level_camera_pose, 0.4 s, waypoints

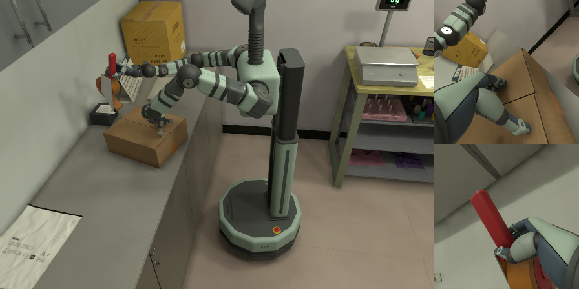R -530 718 1392, -45 1 -89, -78 -48 39, 15, tips 12 24 104, 18 53 104, 2 50 105, -10 48 102. L -308 961 1273, 0 100 4, -4 4 -100, 81, tips 13 11 102, 18 -89 104, 3 -90 105, -11 -90 102. Base. Camera 1895, -3 64 76, 100 4 0
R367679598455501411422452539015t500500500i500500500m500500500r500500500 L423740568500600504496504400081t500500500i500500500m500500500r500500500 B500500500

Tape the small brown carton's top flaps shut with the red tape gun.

R367679598455501411422451539001t506547469i498474487m502483491r501493497 L423742568501600505497505400074t500493501i500498499m500504501
